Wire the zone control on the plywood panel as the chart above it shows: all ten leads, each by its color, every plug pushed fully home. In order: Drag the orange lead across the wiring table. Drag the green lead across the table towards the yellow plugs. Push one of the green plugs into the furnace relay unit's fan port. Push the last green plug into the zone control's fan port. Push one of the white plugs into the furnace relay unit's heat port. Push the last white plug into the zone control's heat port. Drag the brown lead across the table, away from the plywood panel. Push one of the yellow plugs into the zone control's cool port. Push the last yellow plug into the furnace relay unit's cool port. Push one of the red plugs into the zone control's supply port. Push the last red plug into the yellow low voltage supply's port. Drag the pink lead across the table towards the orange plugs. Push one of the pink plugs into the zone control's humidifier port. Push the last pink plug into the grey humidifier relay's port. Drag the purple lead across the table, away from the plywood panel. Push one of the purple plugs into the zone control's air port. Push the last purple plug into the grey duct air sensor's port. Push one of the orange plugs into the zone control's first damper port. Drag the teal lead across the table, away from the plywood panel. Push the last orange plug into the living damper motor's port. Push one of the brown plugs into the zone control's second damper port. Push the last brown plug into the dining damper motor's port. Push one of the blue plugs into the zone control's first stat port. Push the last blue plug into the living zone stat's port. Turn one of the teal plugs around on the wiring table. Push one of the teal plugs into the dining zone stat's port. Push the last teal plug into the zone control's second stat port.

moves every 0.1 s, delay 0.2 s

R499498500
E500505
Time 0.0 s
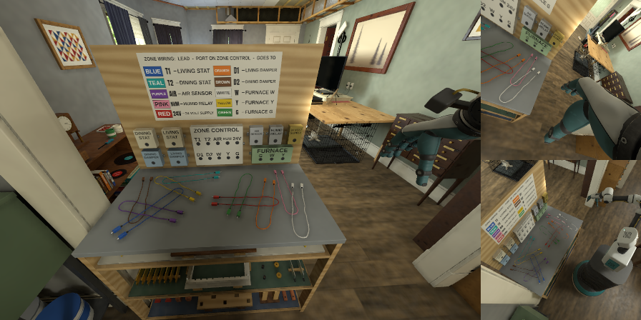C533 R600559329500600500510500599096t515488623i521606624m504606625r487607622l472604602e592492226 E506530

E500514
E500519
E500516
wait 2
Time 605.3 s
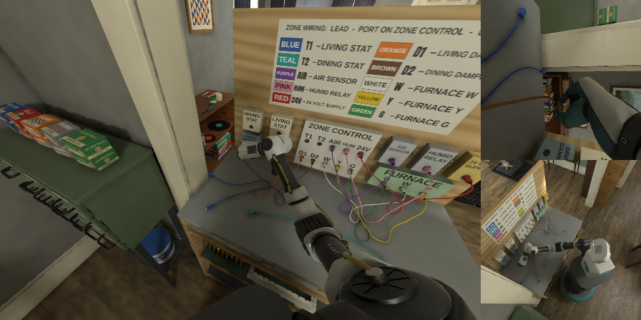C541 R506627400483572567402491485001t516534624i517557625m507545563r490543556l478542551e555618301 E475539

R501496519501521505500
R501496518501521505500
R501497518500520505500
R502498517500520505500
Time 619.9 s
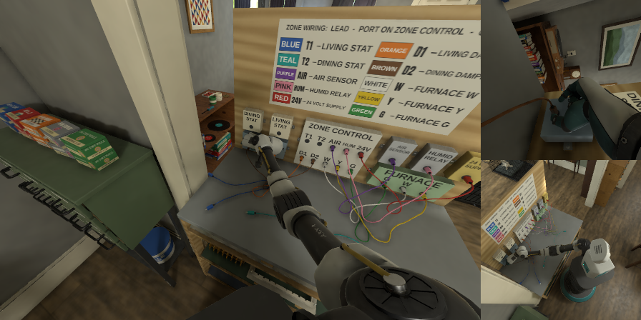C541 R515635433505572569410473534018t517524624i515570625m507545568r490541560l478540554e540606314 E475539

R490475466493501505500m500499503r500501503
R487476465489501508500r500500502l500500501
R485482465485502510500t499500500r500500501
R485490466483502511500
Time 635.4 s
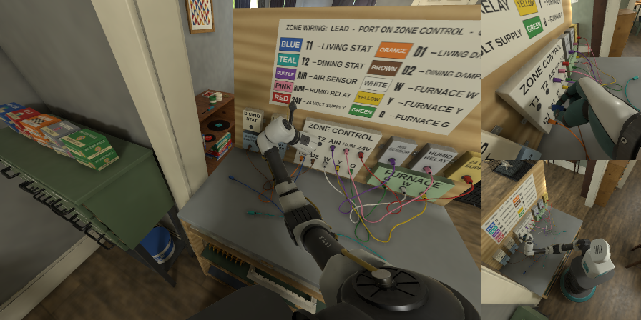C541 R576605395530569565591500458001t515535624i517557626m506545563r490543556l478542550e548614306 E475539

Rt503516494i502482492
Rt503510497i501488495
R499498499
Ri501488496
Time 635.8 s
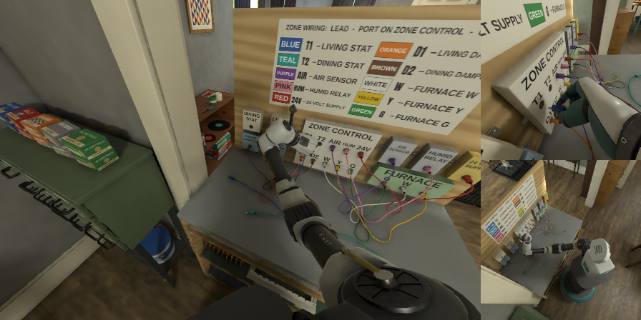C541 R578609398530570564591500457001t514535624i517557626m506545563r490543556l478542550e548613308 E475539

hold
hold
hold
hold
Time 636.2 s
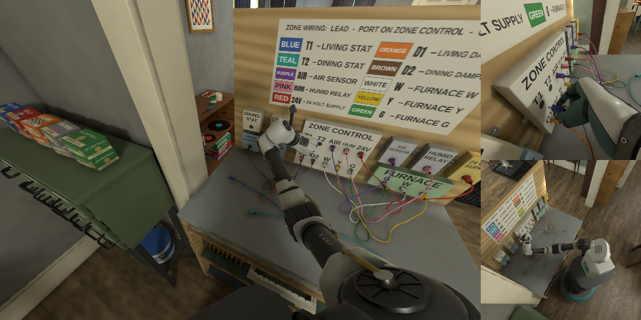C541 R578609398530570564591500458002t515534624i517557626m506545563r490543556l478542550e548613308 E475539

hold
R500497499
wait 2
R501498502498502501500
R502497504497505502500
R503496506496506502500
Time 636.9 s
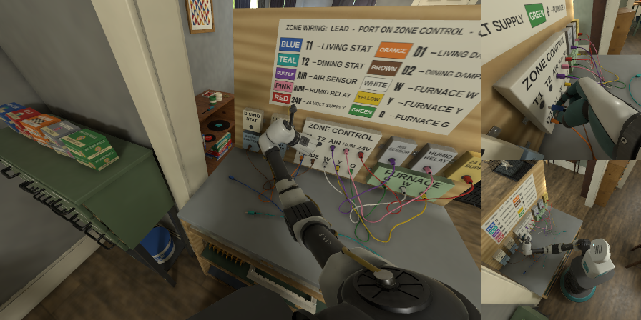C541 R578609399530571564591500458002t515534624i517557626m506545563r490543556l478542550e548613308 E475539

R502497505496506502500
R503497504
R502497504
R503497504
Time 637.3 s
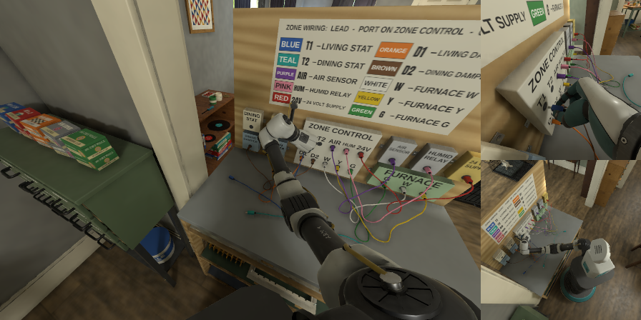C541 R579609401533575558587500451002t515534624i517557626m506545563r490543556l478542550e546608312 E475539

R502497504500500500500
R502498504500502500500
R501498505500503500500
R500498506500504500500t503512496
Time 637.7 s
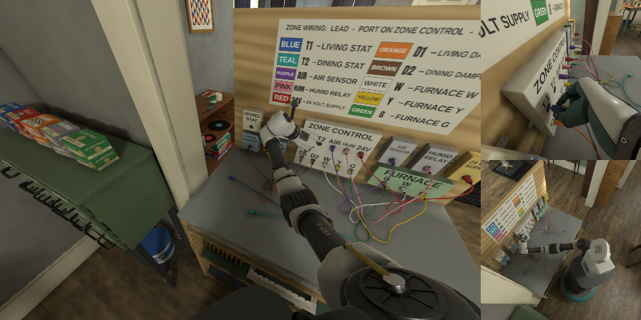C541 R580609403533575557587500450002t515534624i517557626m506545563r490543556l478542550e545605314 E475539

R500498506500505500500t504514495i502485494
R501499506500505500500t504517495i502482493
R502499506t504518494i503479491
R502499505501502500500t505520493i504477490
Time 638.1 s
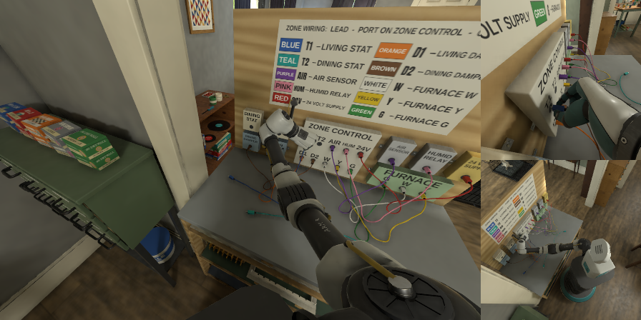C541 R581609405536575555584500445001t514535624i516557626m506545563r490543556l478542550e543601318 E475539

Rt506522491i504475488
Rt508521492i501474488
Rt509521492i502475488
R500500502t511521492i504476489
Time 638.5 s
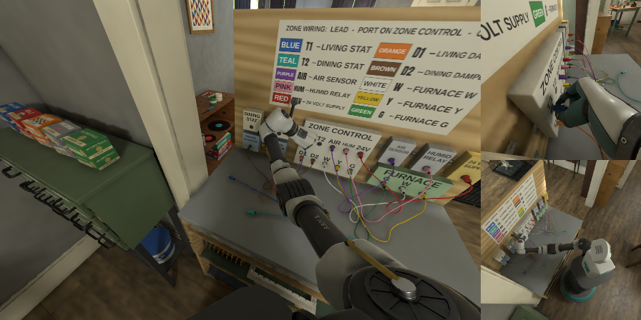C541 R581608406538575554582500443000t511536623i517557626m506545563r490543556l478542550e542598320 E475539

hold
hold
hold
hold
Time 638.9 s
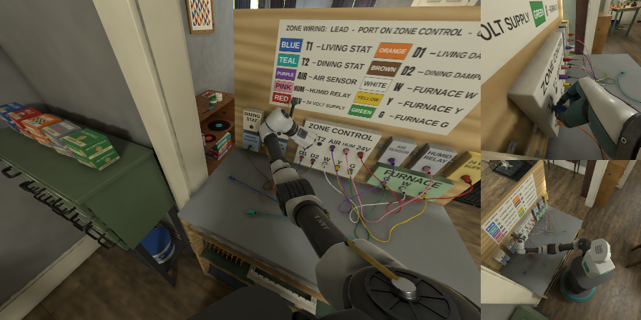C541 R581608406538575554582500443000t511536624i516557626m506545563r490543556l478542550e542598319 E475539

R500501502501500499500
R500501502502500499500
R500502502503501499500t512522491
hold
R501501504501502499500
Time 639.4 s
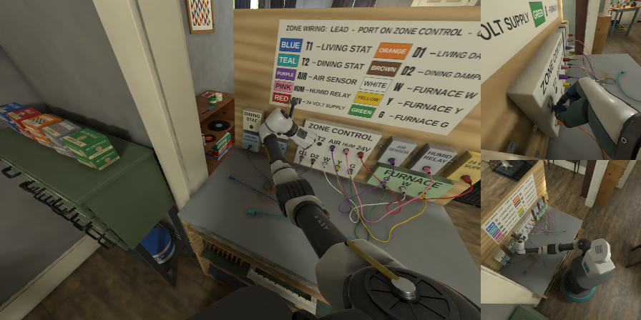C541 R581609406539574555582500443000t512536624i516557626m506545563r490543556l478542550e542599319 E475539

R501500505501503500500
R502500507501504500500
R502500507500505500500
R502500506
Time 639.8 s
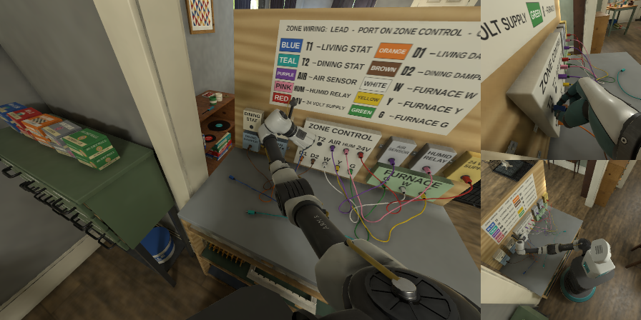C541 R581609406541573555580500440000t513536623i516557626m506545563r490543556l478542550e541598320 E475539

hold
hold
R502500504
hold
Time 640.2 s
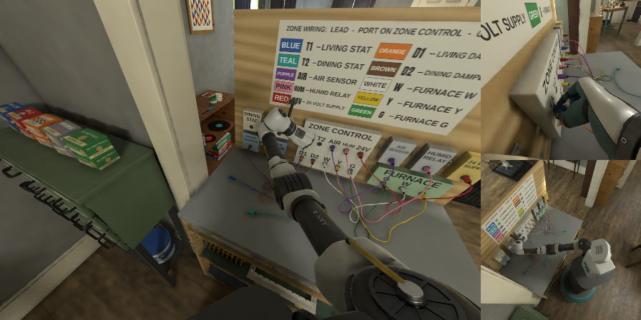C541 R581609407543573552577500437000t512537623i516558626m506545563r490543556l478542550e540594322 E475539

hold
R501500502t506510497i502487496
R500499501500500500500t501500500i500499500
R500498499t500498500i500502500
R499497497t500496500i499503499
R497494494t501489500i499510499m500500502r500499502l500499501
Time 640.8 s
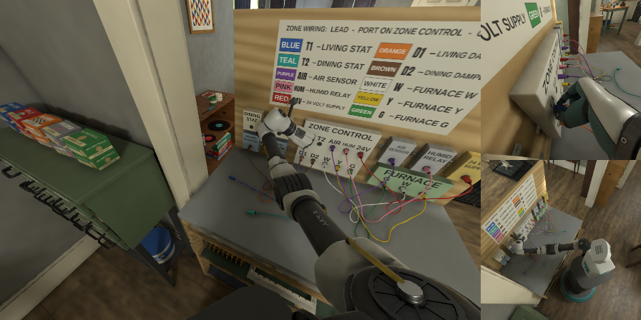C541 R581609407543573552577500437001t512536623i515560626m506545563r490543556l478542550e539594322 E475539

R495490491t502487501i499512499m500500504r500496504l501498505
R493485486t502492501i500507500m500499504r500499505l500499504
R490484483501499499500t501498501i500501500m500499507r500499503l501498504
R481483481502495498500t501501500m500500504r500501504l501499504
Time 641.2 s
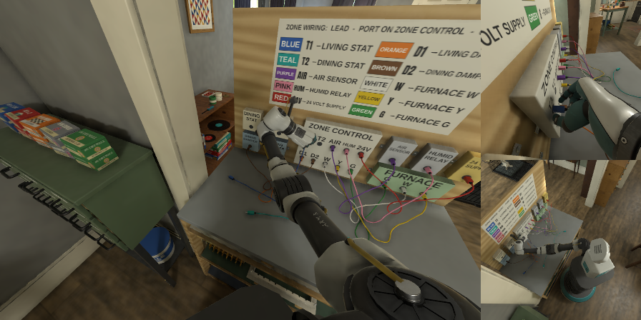C541 R580607405543574552577500437018t513524624i515570625m506545566r490540559l478540554e539596320 E475539

R472485482503491496500t501501500m500501504l501499504
R465489486503486495500i500499500m500500502r500501503
R463493491503483494500m500500502r500500502
R467495495502483496500m500500502l500500501
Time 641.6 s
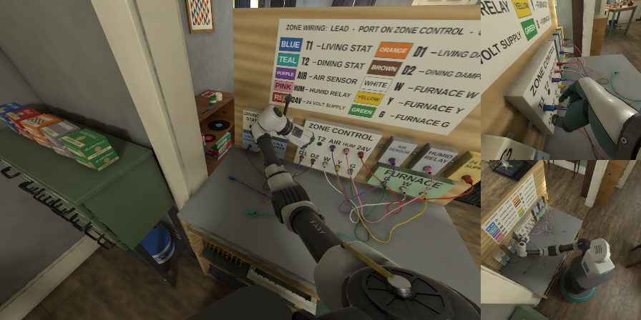C541 R572601399541571558582499443018t515524624i515570625m506544571r490541564l479539558e538603316 E475539

R475496497501485498500r500499501
R487497498500490500500m500500502r500499501
R494498498
hold
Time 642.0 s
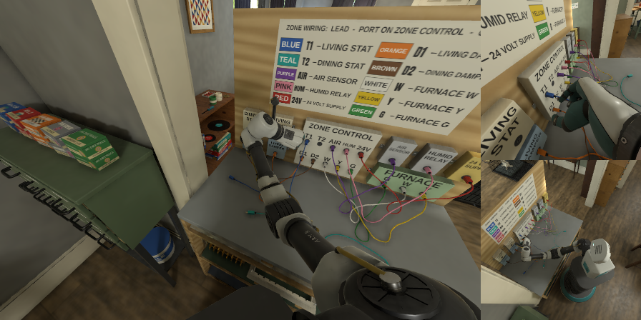C541 R561600398531568567592496461018t515524624i515570625m506544573r490541565l479539560e534611310 E475539

hold
B499500501
B494496509
B486489524
B477482539
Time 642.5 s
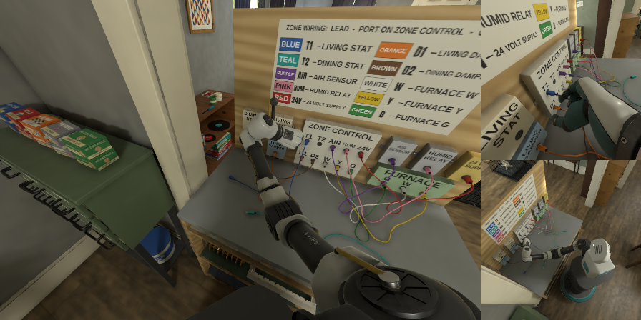C541 R560600398529568567593496463017t515524624i515570625m506544574r490540566l479539560e534612309 E475539

B472478547
B470476548
B475480541
B483487528
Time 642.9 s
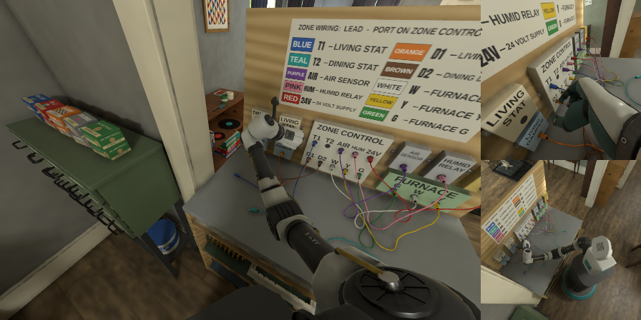C541 R561600397529568567593496463017t515524624i515570625m506544574r490540566l479539560e536612308 E475539

hold
R494499502
hold
hold
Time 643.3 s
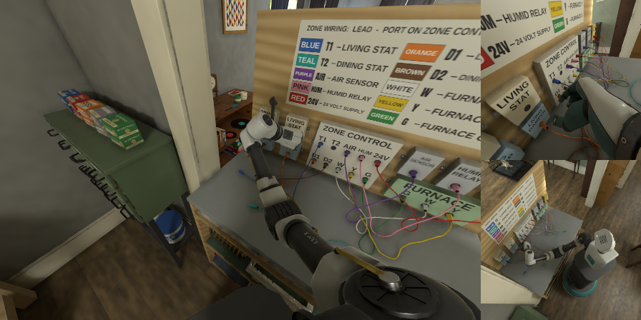C541 R559600398529568567593497463017t515524624i515570625m506544574r490540566l479539560e532612310 E475539

hold
hold
hold
hold
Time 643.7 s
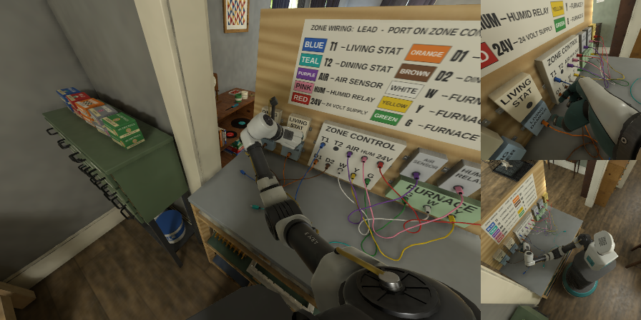C541 R560600398529568567593496463017t515524624i515570625m506544574r490540566l479539560e535612309 E475539

hold
hold
hold
R494503498499495500500
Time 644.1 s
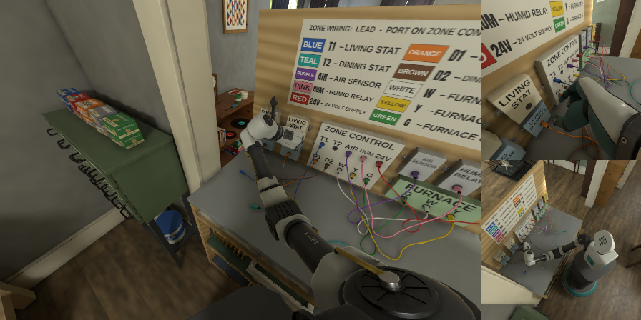C541 R560600398529568567593496463017t515524624i515570625m506544574r490540566l479539560e534612309 E475539

R487508499498490500500
R480513499497485501500
R478513499497482501500
R476516498497481501500
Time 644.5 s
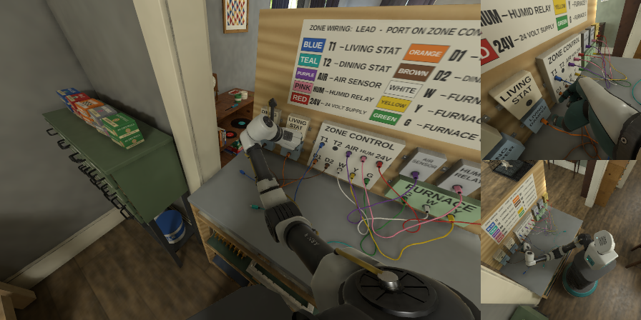C541 R558602398525569568595496469017t515524624i515570625m506544574r490540566l479539560e534613307 E475539

R476516498497480500500
R476516497497481500500
R476516497496480500500
R475517496496481501500
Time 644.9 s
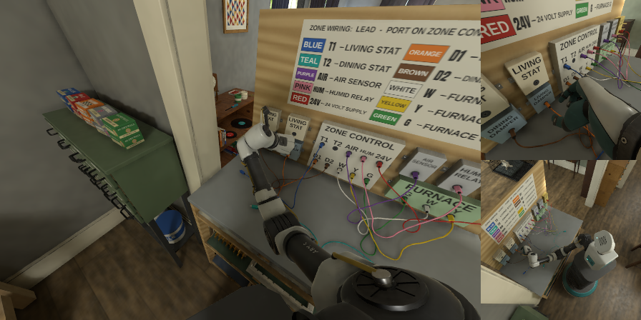C541 R548608398508572569600496492017t515524624i515570625m506544574r490540566l479539560e533619302 E475539

R475516496497481501500
R475516496497481501500
R475516495497480500500
R474517494497480500500
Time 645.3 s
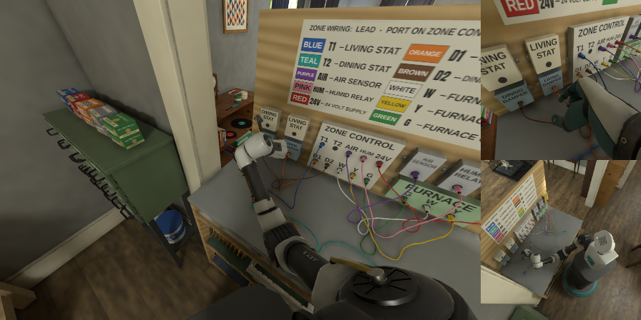C541 R539615397491575565598497518017t515524624i515570625m506544574r490540566l479539560e533624296 E475539

R474517494498480500500
R474518493498480501500
R475520492498480501500
R475528491499481500500
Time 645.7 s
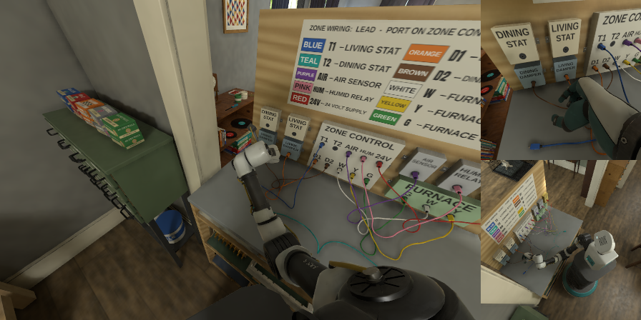C541 R528623395475578557590498543017t515524624i515570625m506544574r490540566l479539560e533628290 E475539

R477535492499484500500
R478537500500490500500
R481533509
R484526513
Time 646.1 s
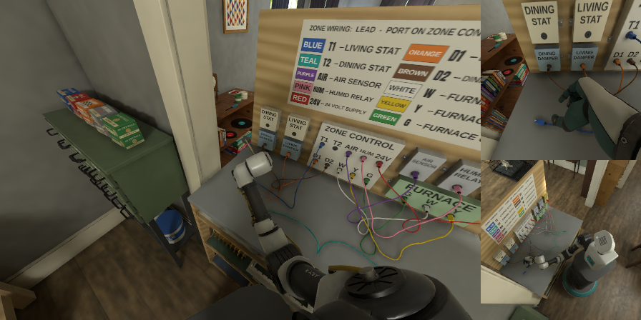C541 R519633393461579548577500563017t515524624i515570625m506544574r490540566l479539560e534632283 E475539

R488519511
R493510505
R497503501
hold
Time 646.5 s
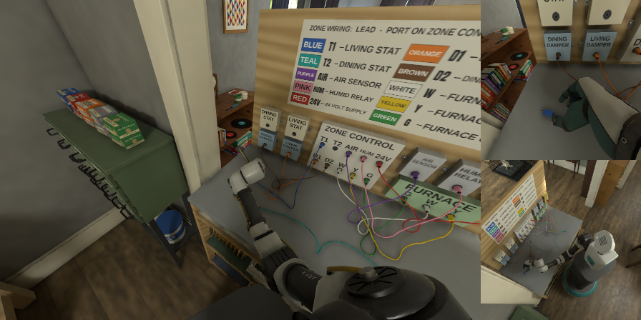C541 R512645397460579546575500566017t515524624i515570625m506544574r490540566l479539560e531631283 E475539

hold
hold
R497503502
R494507505500499501500
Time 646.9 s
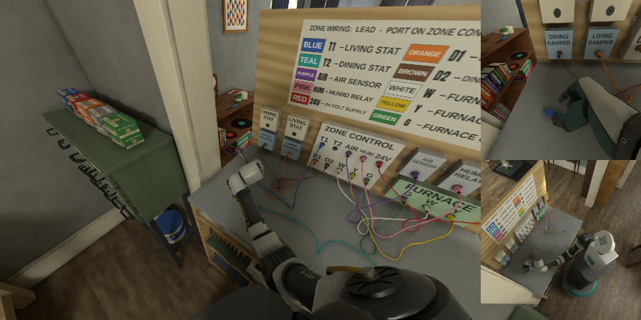C541 R512646397460579546575500566017t515524624i515570625m506544574r490540566l479539560e530631283 E475539

R492510507
R492510507
R492511506
R494511504
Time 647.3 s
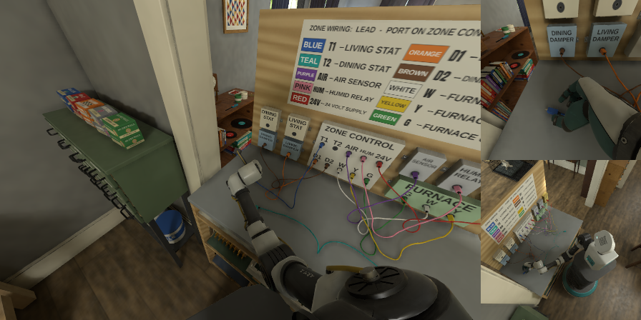C541 R510649400458579546574500567017t515524624i515570625m506544574r490540566l479539560e529631284 E475539

R496510502
R498507501
R499504500
hold
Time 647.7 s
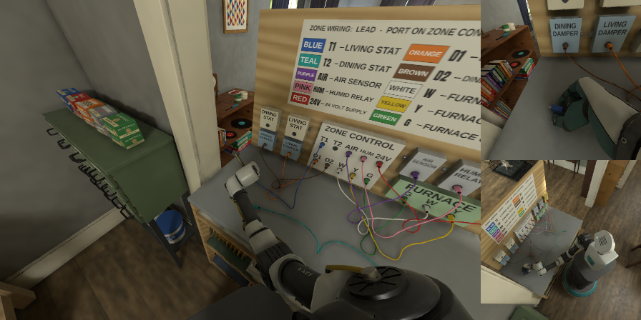C541 R508654401458579546574500567017t515524624i515570625m506544574r490540566l479539560e528630285 E475539

hold
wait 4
Rt500504500i500495500
hold
Rt500505500i500494500
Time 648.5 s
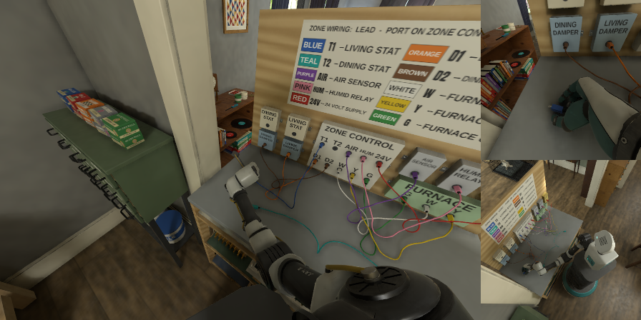C541 R508655402458578546574500567017t515524624i515570625m506544574r490540566l479539560e528630285 E475539

Rt499504500i500494500
Rt499504500i500494500
R499501498t499504500i500493500
Rt500504500i501493500
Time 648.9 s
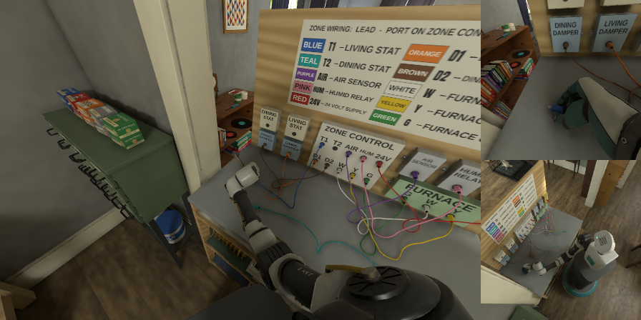C541 R508655402458578546574500567009t515530624i515564626m506544574r490540566l479539560e528630285 E475539

Rt500504500i501492499
Rt499505500i501492499
Rt500505499i501493498m500500499
Rt500512496i502486495m500500497r500500498l500501498
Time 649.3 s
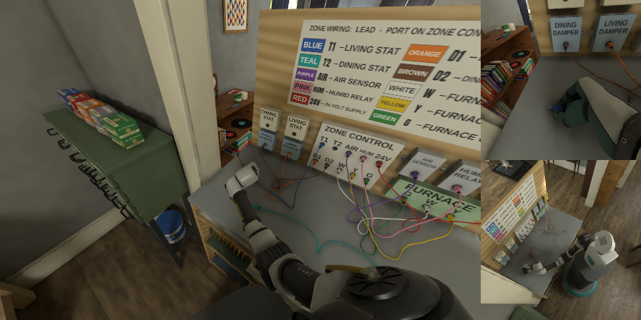C541 R507655402458578546574500567003t516533625i516558626m506544574r490540566l479539560e527630285 E475539

Rt501519493i504479491r500500497l501500497
R500496498t501520492i504479491m500500497r500500497l501500497
R502486498t501521492i504478491m500500497r500500497l501500497
R506474495500500501500t501519494i503481493m500500497r500500497
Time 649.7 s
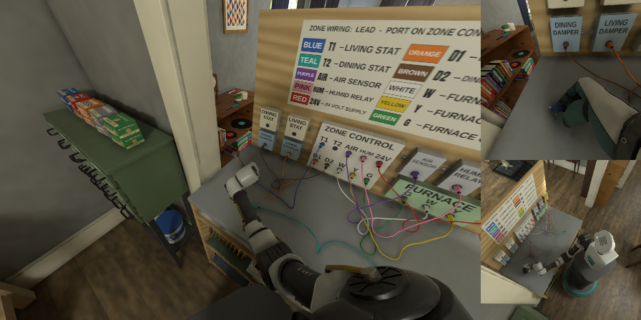C541 R507655402458578546574500567001t516533625i516556626m506544572r490540564l479539557e528630285 E475539

R510465490t500512497i502487496m500500497r500500497l500500498
R515459483t501510497i502489496m500500497r500500497l500500498
R520454477m500500497l500501498
R524453478500502501500t501513496i502487495m500500497r500501498l500501498
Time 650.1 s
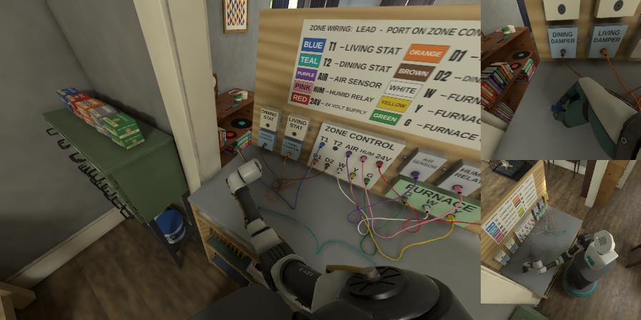C541 R510646399458578546575501567002t515533625i516556626m506544568r490540560l479539554e529630285 E475539

R526458484499506503500t502515495i503485494m500500497r500501498l500501498
R525467495499512505500t502517494i503483493
R524475505499516507500t502519494i503481493m500501498r499501499l500501499
R522481511499519508500t502517495i503483494
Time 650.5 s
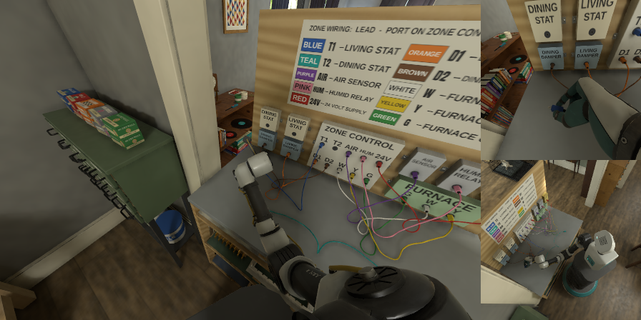C541 R519630393458577548578503563001t515533624i516556626m507544564r490541557l479541552e535631284 E475539

R521483512499519508500t502510497i502489496r500501499l500501499
R521484511499519508500r500501499
R521484510499519508500r500502499
R521484510500520508500t501511497
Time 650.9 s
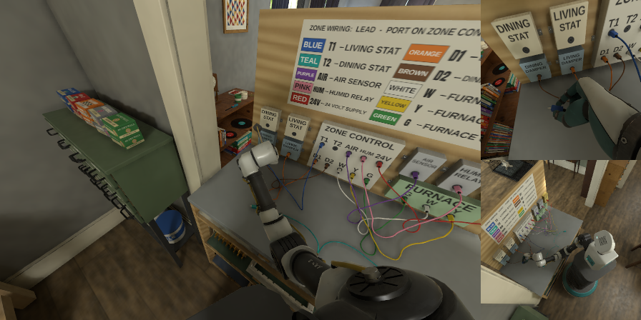C541 R528623397462574556589513543002t515533625i517556626m507545563r490542556l478542551e538628291 E475539

R521484509500520508500
R521485509500520508500
R521484508500519508500
R520484508501519508500
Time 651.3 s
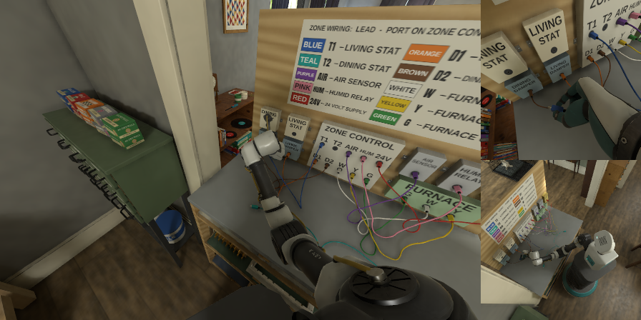C541 R537618401470570565595523519002t515533625i516556626m507545563r490543556l478542550e539623298 E475539

R520484507501519508500
R520484507500520508500
R520484506500520508500
R520484506500520508500
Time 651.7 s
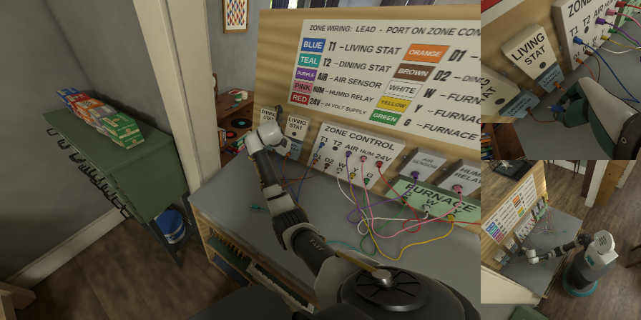C541 R545612405480567572594534495002t515533625i516556626m507545563r490543556l478542550e540617304 E475539

R520484505501519508500
R521484503500519508500
R523486500499519508500t502512497i501490497
R525490500498518507500
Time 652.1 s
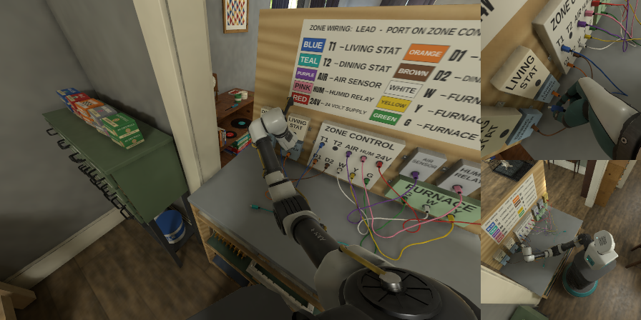C541 R553607408492565576585544472002t515533625i516556626m507545563r490543556l478542550e540609311 E475539

R523498502497515506500
R518505507497510504500t502510497i502488496
R510509511499505502500
R503509510
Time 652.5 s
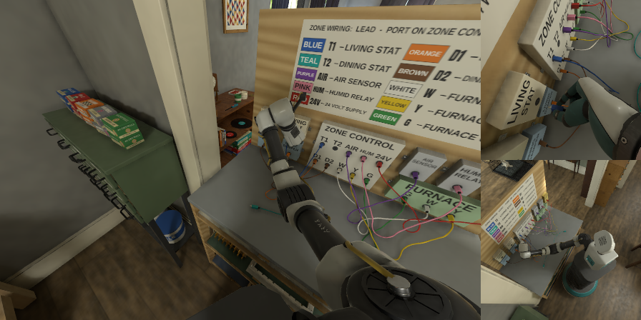C541 R563605409503567574573550452002t515534625i516557627m507545563r490543556l478542550e542602316 E475539

hold
R499500499500500500500
hold
hold
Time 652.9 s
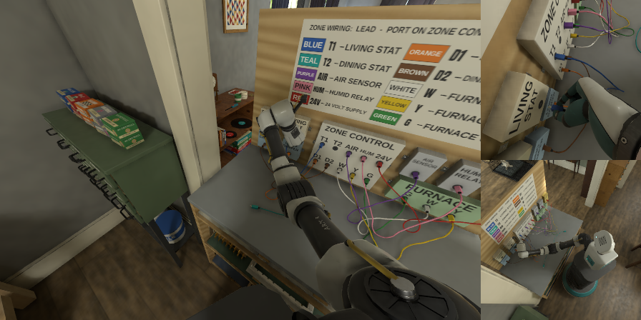C541 R565608412504567574571550450002t516534625i516557626m507545563r490543556l478542550e542599318 E475539

hold
R499498499
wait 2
R501497501499501501500t502512496i502487495
R502496503499502501500
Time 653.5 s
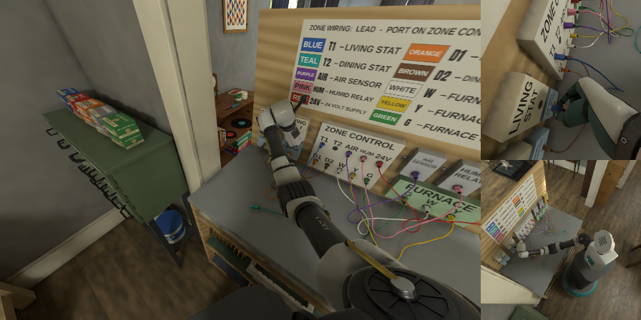C541 R565608412504567574571550450002t516534625i516557626m507545563r490543556l478542550e542599318 E475539

R503495505498503501500t502513496
R503496505498503501500i502487496
R503496505
R504497504
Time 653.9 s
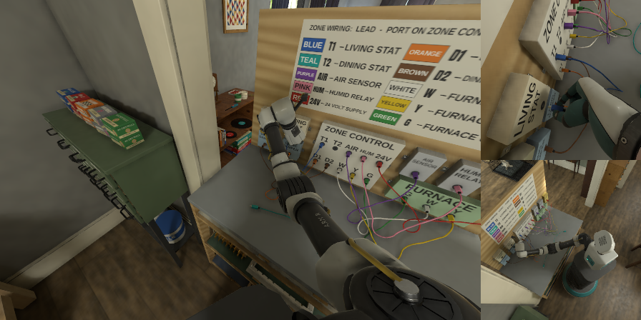C541 R566608414505569572569550447002t516534624i516557626m507545563r490543556l478542550e542596320 E475539

R504498503
R504498503
R503498504500502501500
R502496504499503501500
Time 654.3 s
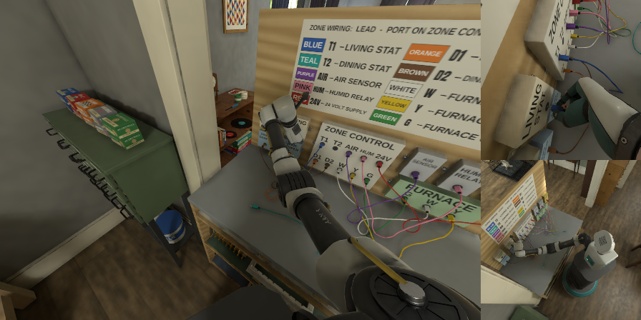C541 R567608416506570572568550446002t516534624i516557626m507545563r490543556l478542550e541593322 E475539

R502497504498504501500t502513496i502485495
R502497505498504501500t503516495i503482494
R502498505499504501500t504518494i504480492
R502498505500503501500t504520493i504477491
